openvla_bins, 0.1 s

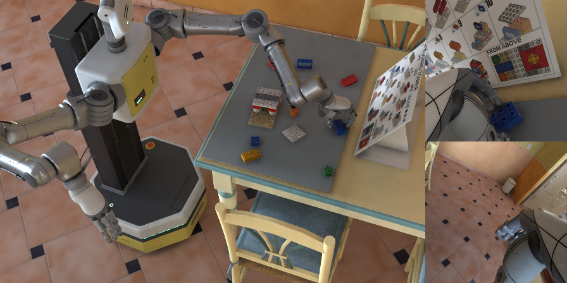R -310 227 1548, 7 63 78, 64 57 -52, 104, tips 9 -10 133, 25 112 135, 7 113 135, -11 113 131. L 480 -65 2029, 7 62 78, -99 17 -4, 45, tips 14 -20 134, 26 -81 135, 7 -82 135, -11 -43 71. Base. Camera 1608, -7 -62 -78

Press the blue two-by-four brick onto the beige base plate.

128 128 128 128 128 128 255 128 128 128 128 128 128 128 128 128 128 128 128 128 129 129 128 128 128 112 128 128 128 128 128 128 128 128 128 128 128 128 128 128 128
